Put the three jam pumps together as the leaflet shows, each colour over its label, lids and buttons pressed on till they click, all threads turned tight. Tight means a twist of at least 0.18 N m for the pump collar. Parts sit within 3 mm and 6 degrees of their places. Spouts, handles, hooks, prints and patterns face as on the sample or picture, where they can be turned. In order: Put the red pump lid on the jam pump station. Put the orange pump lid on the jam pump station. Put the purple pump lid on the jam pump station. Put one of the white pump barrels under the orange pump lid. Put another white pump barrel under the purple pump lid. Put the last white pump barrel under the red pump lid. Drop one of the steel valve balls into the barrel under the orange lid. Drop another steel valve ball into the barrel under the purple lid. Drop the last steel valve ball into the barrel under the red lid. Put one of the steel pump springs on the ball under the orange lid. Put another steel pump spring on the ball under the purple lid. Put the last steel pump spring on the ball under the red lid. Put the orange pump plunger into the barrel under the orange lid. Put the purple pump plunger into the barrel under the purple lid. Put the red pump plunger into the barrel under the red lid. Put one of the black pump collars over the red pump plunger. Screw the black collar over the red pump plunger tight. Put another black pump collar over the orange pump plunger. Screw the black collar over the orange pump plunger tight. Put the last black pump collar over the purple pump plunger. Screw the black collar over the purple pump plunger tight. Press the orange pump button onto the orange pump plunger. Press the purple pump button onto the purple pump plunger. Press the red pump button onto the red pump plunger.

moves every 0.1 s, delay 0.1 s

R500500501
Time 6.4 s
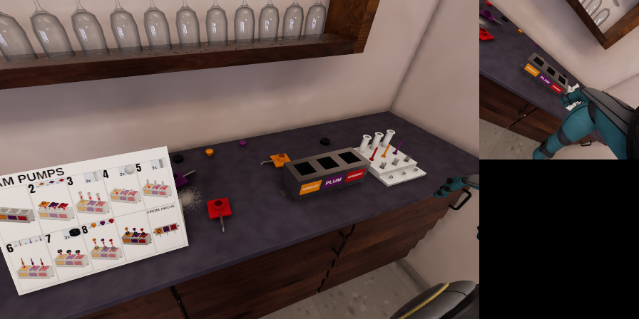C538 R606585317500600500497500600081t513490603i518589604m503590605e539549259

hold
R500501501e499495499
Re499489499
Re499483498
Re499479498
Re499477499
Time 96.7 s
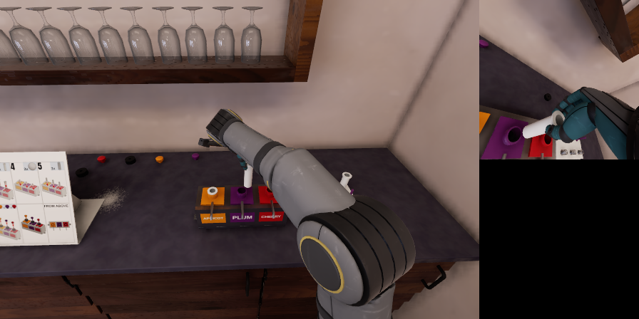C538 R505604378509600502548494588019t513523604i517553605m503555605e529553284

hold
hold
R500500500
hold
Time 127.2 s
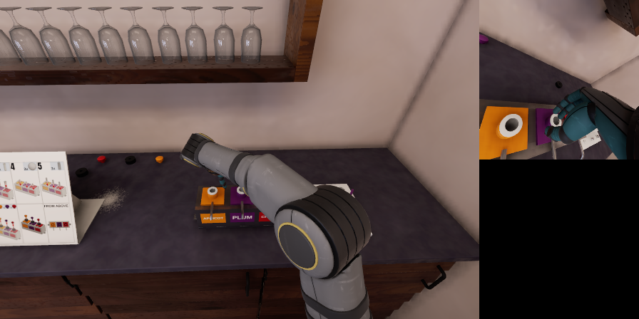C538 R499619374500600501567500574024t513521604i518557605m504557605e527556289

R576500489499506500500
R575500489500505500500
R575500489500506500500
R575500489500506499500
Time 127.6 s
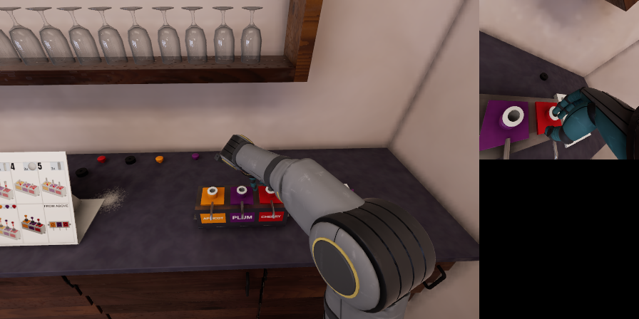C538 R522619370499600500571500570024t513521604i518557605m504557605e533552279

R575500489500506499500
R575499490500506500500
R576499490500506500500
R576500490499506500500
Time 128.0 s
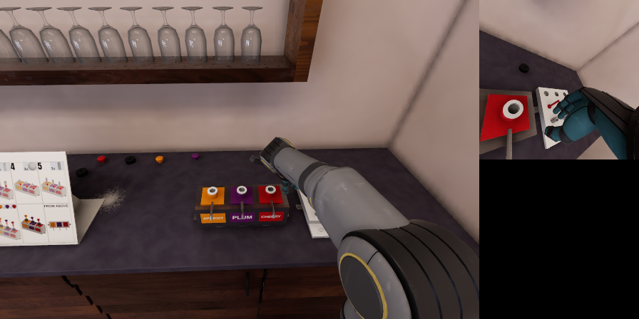C538 R545619367499600501576500565024t513521604i518557605m504557605e537550273

R575503489499506500500
R573509489500506500500
R567522491500506499500
R559536492500506499500
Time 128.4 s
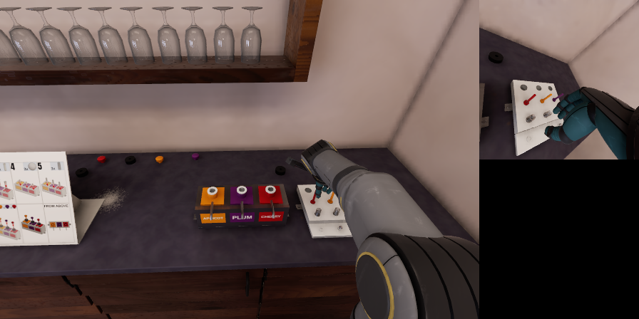C538 R568622363499600500580500560024t513521604i518557605m504558605e539550271

R547551494500506499500
R537560495500506500500
R527561496500505500500
R521556497500504500500
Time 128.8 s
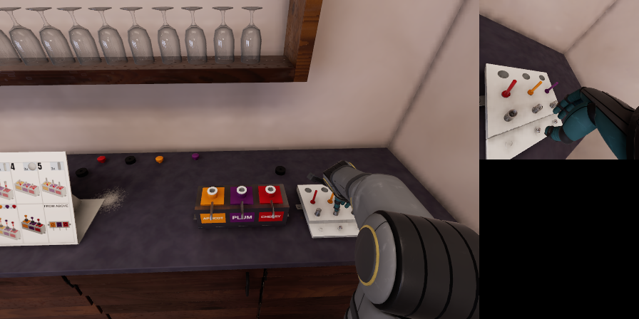C538 R581639361500600500583500555024t513521604i518557605m504558605e542552280

R515544497500503500500
R510532498500502500500
R506518499
R503509500500501500500
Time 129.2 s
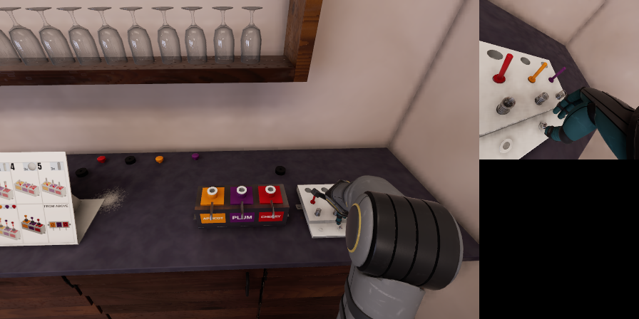C538 R585651360500600500585500553024t513521604i518557605m504558605e543554287

hold
hold
hold
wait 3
R501508501e503502505
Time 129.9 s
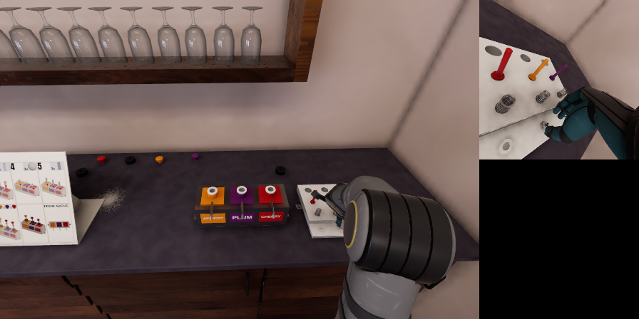C538 R585651360500600500585500552024t513521604i518557605m504558605e543555288

R501517501e503505510
R501522501e503507514
R500521501
R500514500
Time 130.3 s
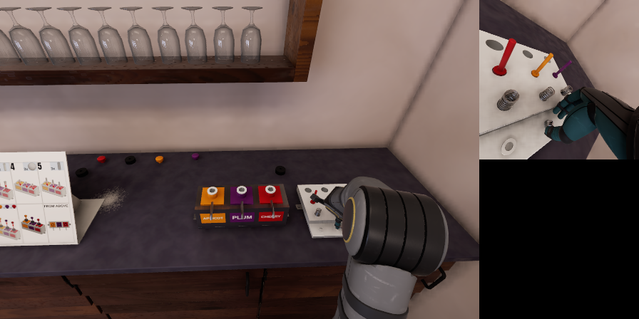C538 R586657361500600500585500552024t513521604i518557605m504558605e544556291

R500508500
hold
Rt500503500i500498500m500497500
Rt500505500i500496500m500495500
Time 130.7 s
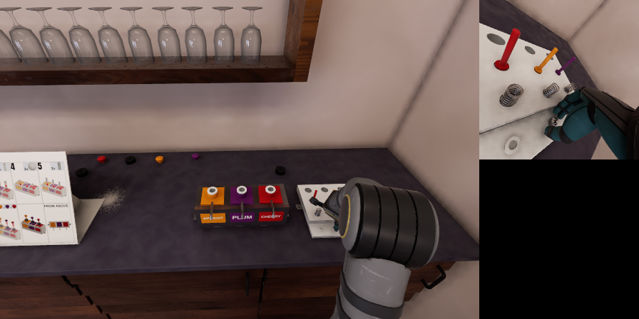C538 R586659361500600500585500552023t513521604i517556605m504557605e544557293

Rm500495500
Rt500504500i501496500m500495500
Rt500504500i500496500m500495500
Rt500504500i500496500m500495500
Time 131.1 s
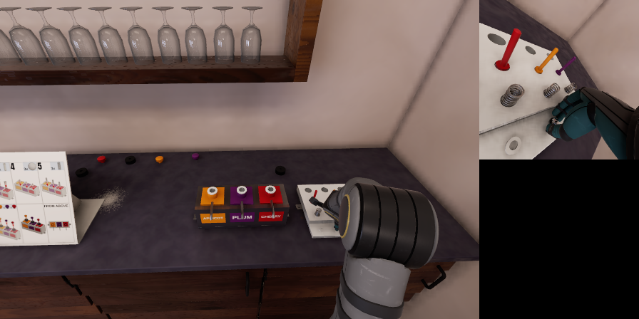C538 R586659361500600500585500552013t513526604i518552605m504551605e544557293

Rt500504500i500496500m500495500
Rt500505500i500496500m500497500
Rt499500500i500496500m500500499
Ri500495500
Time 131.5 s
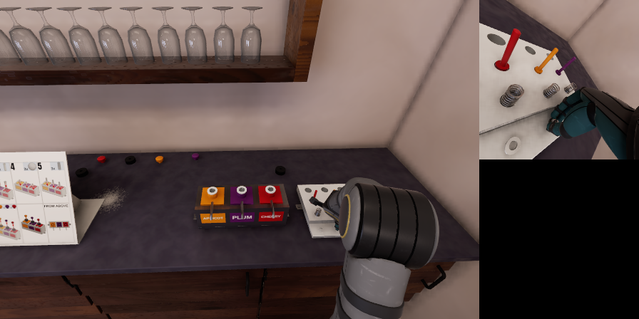C538 R586658361500600500585500552008t513528605i518548605m503548606e544557293

Rt500504499i500499499m500498499
Rt501508498i500498498m500496499
Rt501510497i500497498
hold
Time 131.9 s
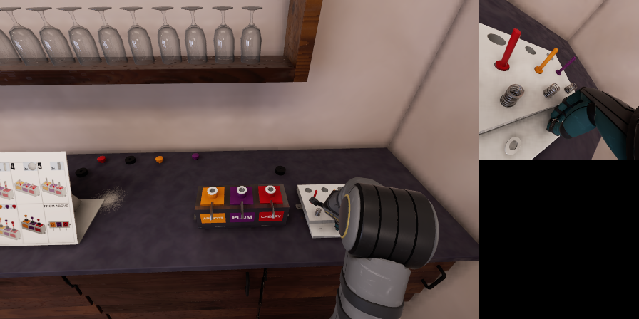C538 R586659361500600500585500552006t513529605i518547605m503548605e544557293

hold
R499491501t500507498m500496499
R497479501500499500500
R492462502501497500500
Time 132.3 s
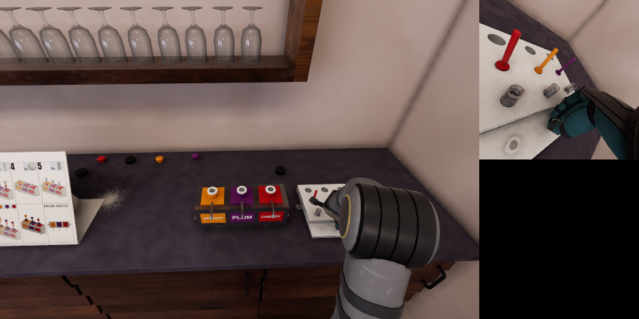C538 R585657361500600500585500552005t513529604i518547605m503548606e544556291

R486448503500496500500t500505499i499498499
R480439504500494500500
R475435505500493500500
R466438507500492500500
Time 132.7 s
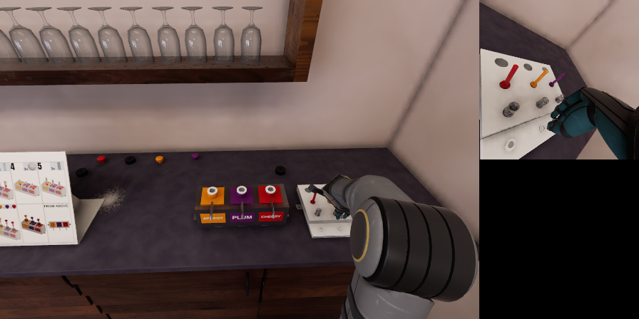C538 R580640362500600500582500557006t513529605i517547605m503548606e542552280

R457446508500492500500t500506498m501496498
R445461511500492500500t500507498i500497499
R437475512499493500500
R431487513499493501500
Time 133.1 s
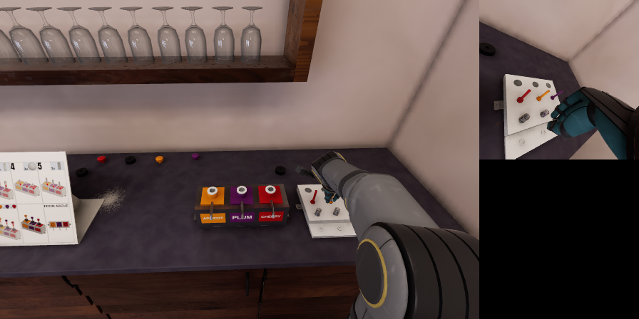C538 R565625365500600501577499564006t513529604i518547605m503548606e539550273

R429495514500493501500
R428498514500493501500
R428500514500493500500
R428500514500493500500
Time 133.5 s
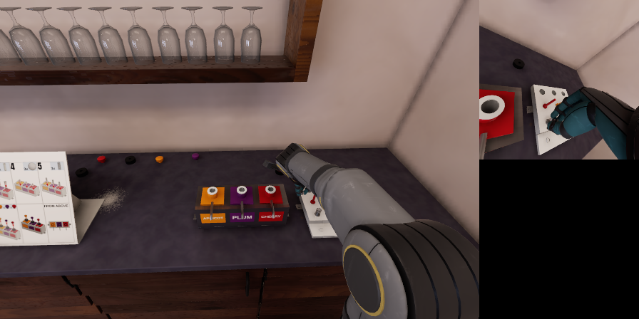C538 R542624369500600500572500569006t513529604i518547605m504548606e537551276

R428500513500493500500
R429500513500493500500
R430500513500493501500
R436500512500494501500
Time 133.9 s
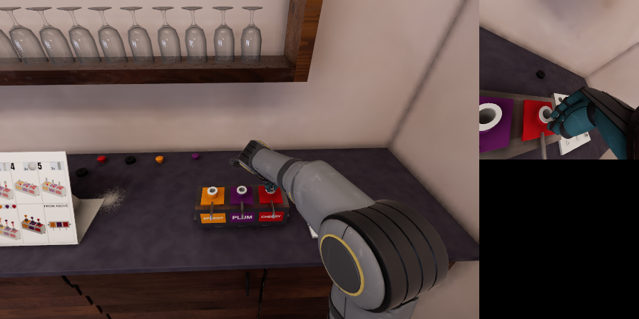C538 R520624374500600500567500574006t513529604i518547605m504548606e533553283

R444500511500495501500m500495497
R457500508500496500500
R470500506500497500500
R483500503
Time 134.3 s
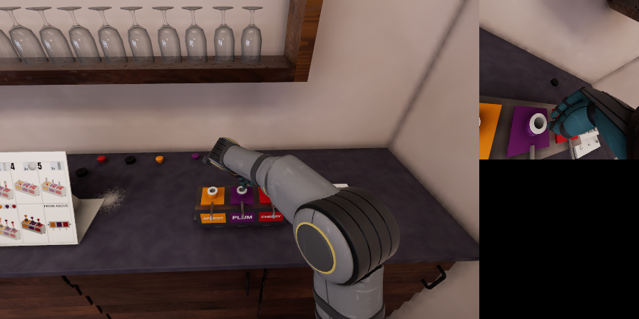C538 R505624377500600500563500578005t513529605i518547605m503547605e529556290

hold
hold
hold
hold
hold
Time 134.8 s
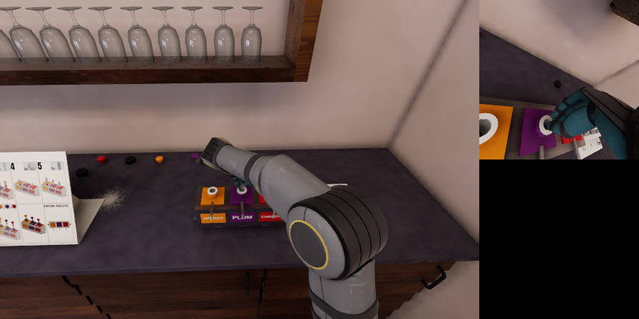C538 R502624377500600500563500578005t513529605i518547605m503547605e528556290

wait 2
R501504501
R501508502
R501510502
R501510502
hold
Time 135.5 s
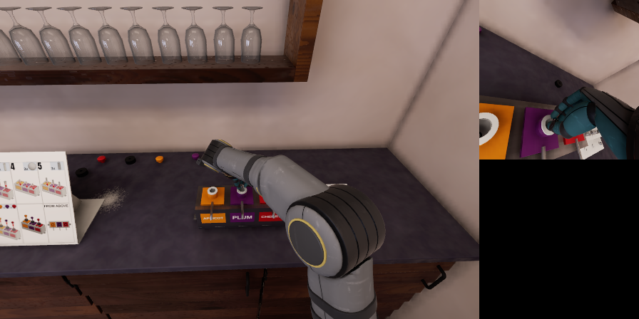C538 R503626378500600500563500578005t513529605i518547605m503547605e528557291

Rt498507498i500498500
hold
hold
R501500500
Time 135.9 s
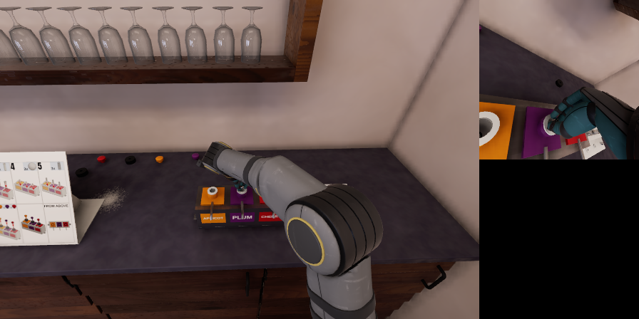C538 R503627378500600500563500578005t513529604i518547605m503548605e528557292

hold
Rt499505499m500496499
Rt500502500i500499500m500499500
Rt500499500i500501500m500501500
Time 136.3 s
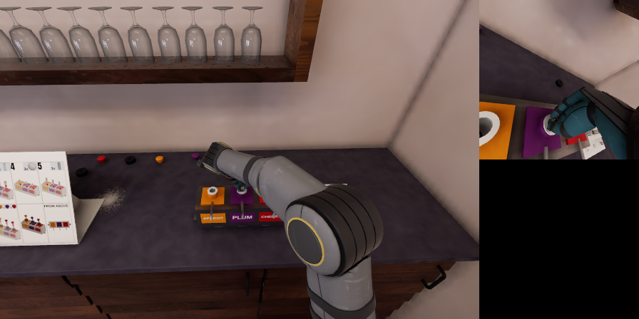C538 R503627378500600500563500578006t513529605i518547605m503548606e528557292

Rt500499500i500502500
Rt500498500i500502500m500502500
Rt500498500i500503500m500502500
Rt500494500i500507500m500506500
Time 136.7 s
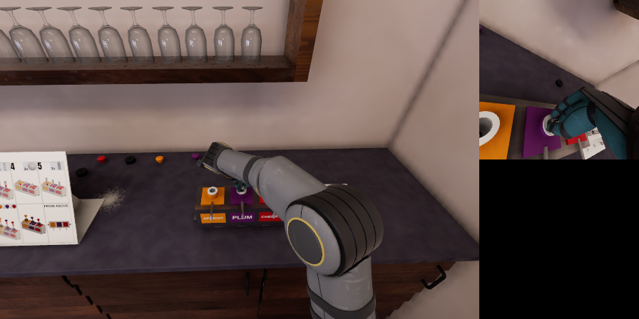C538 R503627378500600500563500578010t513527605i518549605m503550606e528557292

hold
Rt500496500
Rt500500499
hold
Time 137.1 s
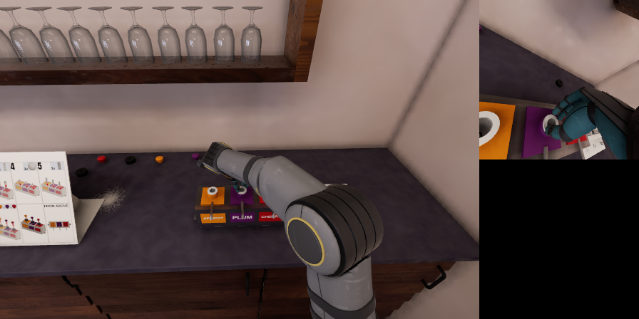C538 R503627378500600500563500578020t512522605i518555605m503555605e528557292

Rt500501500
Rm501500500
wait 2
R502490500t500498500i500502500m500502500
R507482499500501500500
R521476497500502500500
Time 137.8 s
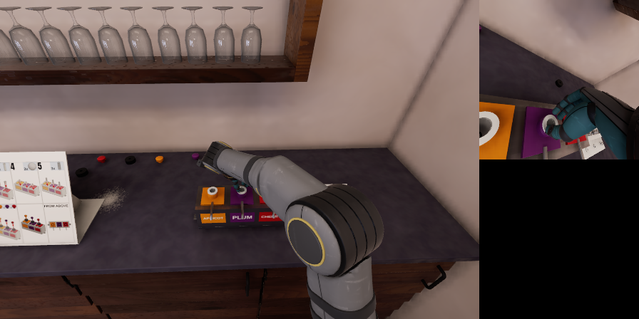C538 R503625377500600500563500578022t512522605i518557605m504557605e528557291

R537476494500504500500
R553483492500505500500
R563490490500505500500
R569496490500506500500
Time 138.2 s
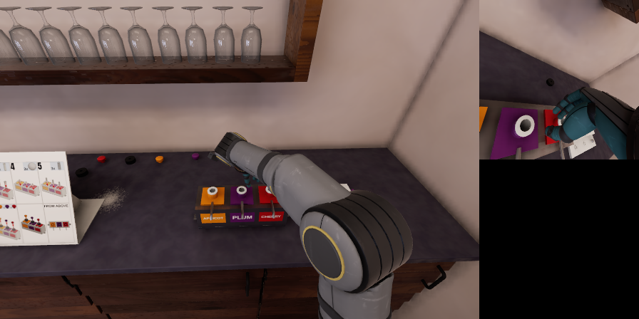C538 R516619375500600500566500575024t512521605i518557605m504557605e532553284

R571499489500506500500
R572500489500506500500
R571500489500506500500
R571500489500506500500
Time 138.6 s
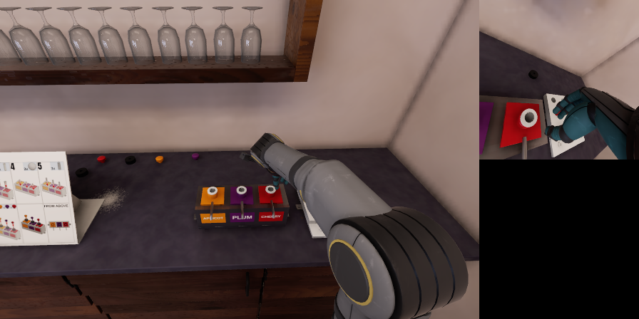C538 R538619372500600500570500571024t512521605i518557605m504557605e536551277

R571500489500506500500
R572500489500506500500
R572499489500506500500
R571500489500506500500
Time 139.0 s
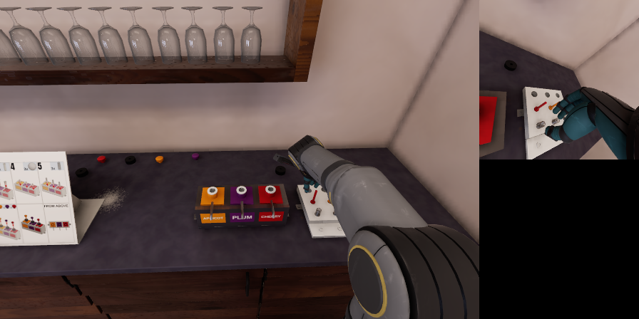C538 R560619368499600500575500566024t512521605i518557605m504557605e539550273

R571501489500505499500
R570506489500506499500
R568514490500506499500
R560528491500506500500
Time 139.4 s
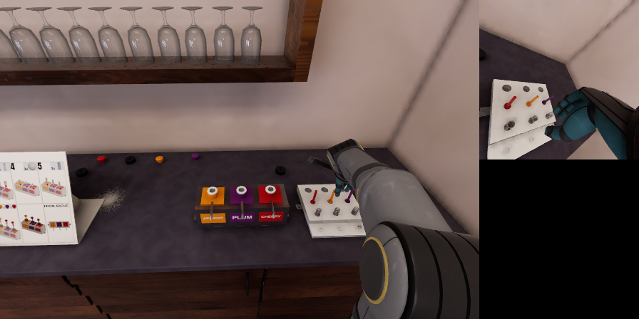C538 R582621364500600500579500562024t512521605i518557605m504557605e541550274

R551542492500506500500
R539554494500506500500
R531560495500506500500
R523558496500505500500
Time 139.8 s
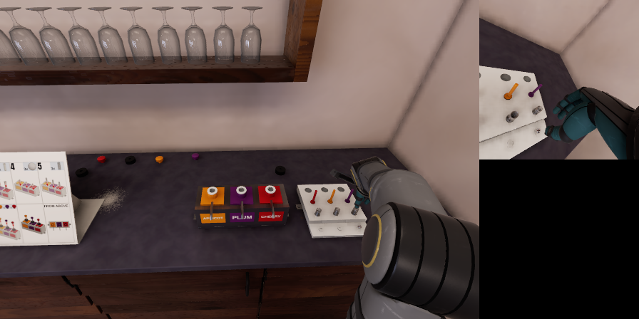C538 R596635362500600500583500556024t512521605i518557605m504557605e545553282

R518551497500504500500
R513539498500503500500
R509527498
R506516499500502499500
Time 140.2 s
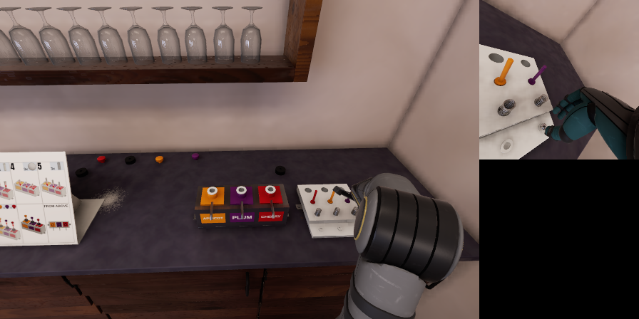C538 R601649361499600500585501553024t512521605i518557605m504557605e547556291

hold
hold
R500500500500500500500
hold
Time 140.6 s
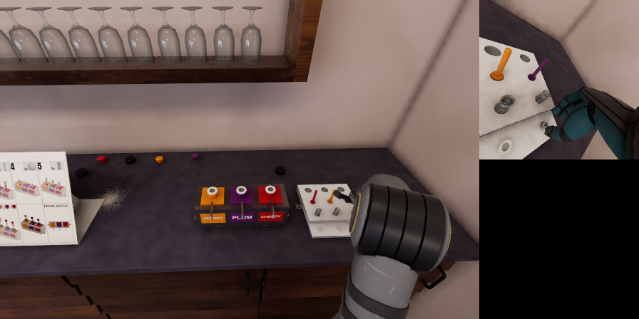C538 R602651361500600500585500552024t512521605i518557605m504557605e547557292

hold
hold
R500500501
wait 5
R500509500e504502504
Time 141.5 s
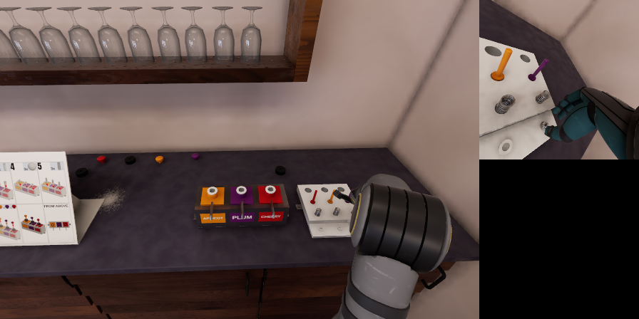C538 R602651361500600500585500552024t512521605i518557605m504557605e547557292

R500517501e503506510
R501522501
R501521501
R500514500
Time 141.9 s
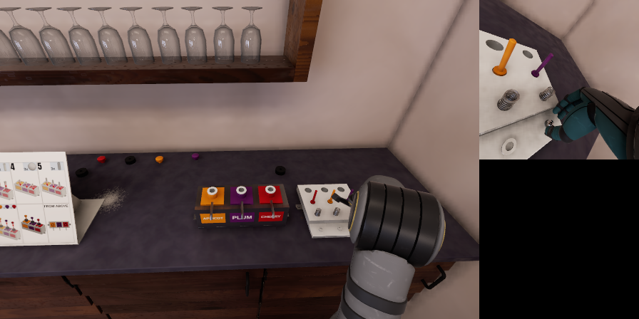C538 R602657361500600500585500552024t512521605i518557605m504557605e548559295

hold
Ri500501500
Rt500504500i500498500m500497500
Rt500506500i500496500m500494500
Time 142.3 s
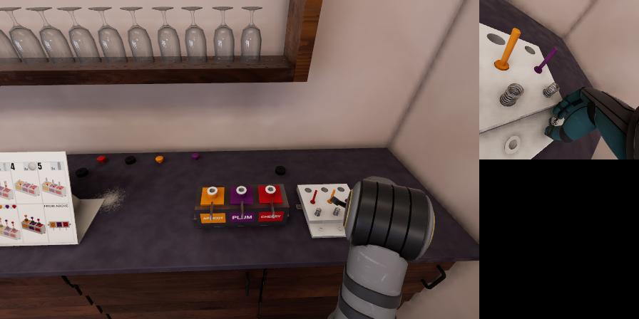C538 R602659361500600500585500552023t512521605i518557605m504557605e548560297

hold
R501501501t501506500i500495500m500494500
Rt501507500i500495500m500494500
Ri500495500m500494500
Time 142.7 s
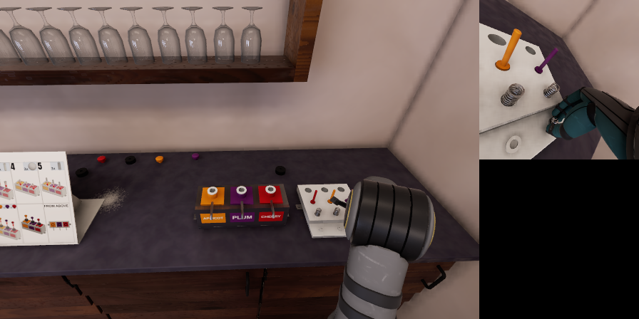C538 R602658361500600500585500552012t512526605i518551605m504550606e548560297

Rt500507499i500495500m500494499
Rt500503499i500495500m500500499
Ri500494500
Rt500507498i500498499m500497499
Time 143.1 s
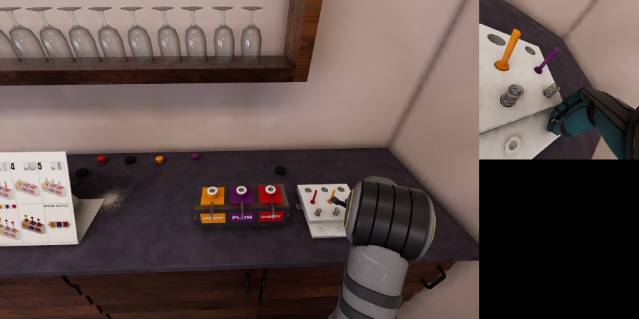C538 R602658361500600500585500552008t512528605i518547606m503549606e548560297

Rt501511497i499497498m500494499
hold
hold
Ri500496498m500496498
